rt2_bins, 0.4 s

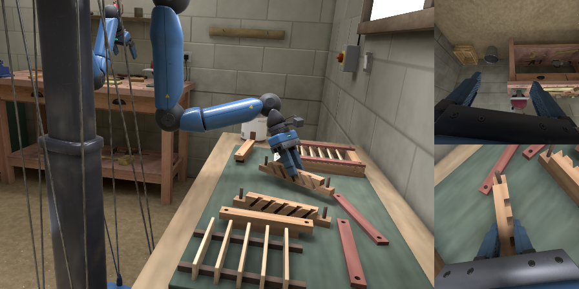R 147 -625 1008, -22 -52 -83, -92 40 0, 28. L 591 313 1287, 61 12 -78, -4 99 12, 94. Base. Camera -882 -740 1388, 90 33 -30, 36 -93 6

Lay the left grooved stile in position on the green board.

0 127 133 121 128 128 133 255 128 128 128 128 128 128 0 128 128 128
